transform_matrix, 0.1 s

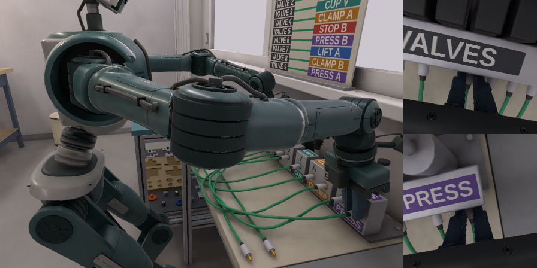R 537 -401 857, 21 -1 -98, 1 -100 1, 12. L 534 -33 857, 21 0 -98, 0 -100 0, 12. Base. Camera 140 -765 1184, 20 92 -34, 98 -22 0
right matrix: 0.977 0.006 0.213 0.537 0.007 -1.000 -0.006 -0.401 0.213 0.007 -0.977 0.857; gripper: 0.012
left matrix: 0.978 -0.002 0.210 0.534 -0.002 -1.000 0.000 -0.033 0.210 0.000 -0.978 0.857; gripper: 0.012
base: 0.000 0.000 0.000

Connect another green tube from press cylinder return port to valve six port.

right matrix: 0.976 0.006 0.216 0.537 0.008 -1.000 -0.006 -0.401 0.216 0.007 -0.976 0.857; gripper: 0.000
left matrix: 0.976 -0.003 0.217 0.534 -0.003 -1.000 -0.001 -0.033 0.217 0.000 -0.976 0.857; gripper: 0.000
